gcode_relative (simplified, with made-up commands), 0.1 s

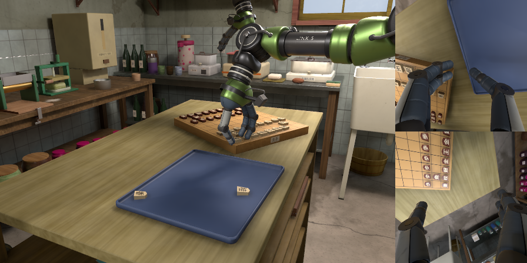R 745 -199 250, 26 0 -96, 96 -11 26, 126, tips 0 -75 146, 12 74 147, -12 74 147. L 484 214 74, 2 -17 -99, 23 96 -16, 30, tips 0 24 145, 12 -23 146, -12 -23 146. Base. Camera 81 911 349, 58 -75 -31, -79 -61 -1

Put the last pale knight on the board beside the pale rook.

T1 G91 G1 X-0.3 Y0.0 Z0.2
T2 G91 G1 X-14.3 Y23.1 Z-4.6 A1.4 B0.2 C9.9 S30.3
